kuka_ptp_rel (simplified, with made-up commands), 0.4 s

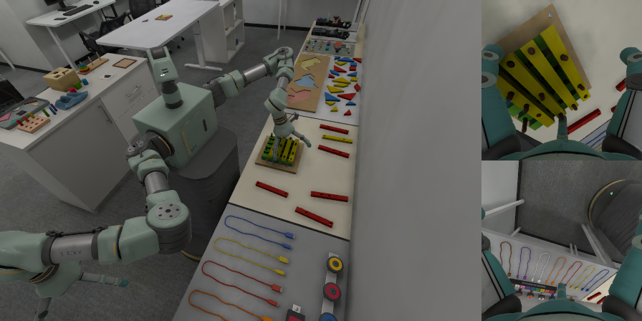R joints 105 24 66 111 26 126 -94, 165 -587 197, 0 0 -100, 0 100 0, 142, tips 0 -108 127, 96 55 129, -96 55 129. L joints 112 57 -113 139 -134 93 65, 415 254 68, 34 5 -94, 93 14 34, 142, tips 0 94 138, 84 -44 139, -83 -45 139. Torso joints 250. Base. Camera 621 -488 838, -36 55 -75, 87 49 -5

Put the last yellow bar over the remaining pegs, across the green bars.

L: PTP_REL {A1 2.83, A2 0.19, A3 1.59, A4 -0.89, A5 3.74, A6 1.40, A7 -2.88}
L: SET_thumb({thumb_x 0.0, thumb_y 0.7, thumb_z -0.9})
L: SET_index({index_x 0.0, index_y -2.8, index_z -1.1})
L: SET_middle({middle_x -0.8, middle_y -0.7, middle_z -1.8})
